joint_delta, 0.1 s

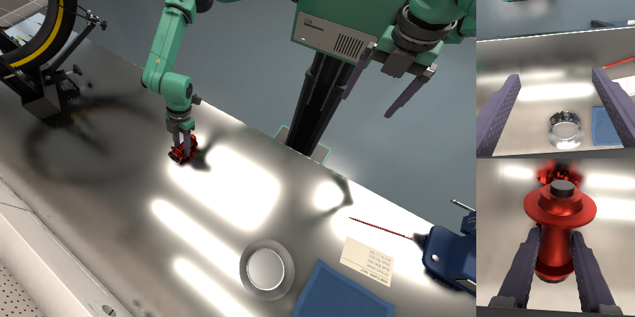R joints 97 45 -121 67 -81 52 -159, 577 -250 948, 30 0 -96, 0 100 0, 33. L joints 145 54 -120 105 -57 98 -135, 355 164 1221, 0 0 -100, 0 100 0, 80. Torso joints 843. Camera 761 132 1574, -37 -29 -88, -57 82 -3

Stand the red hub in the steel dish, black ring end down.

R497499509485520515490467 L499497503502495491499500
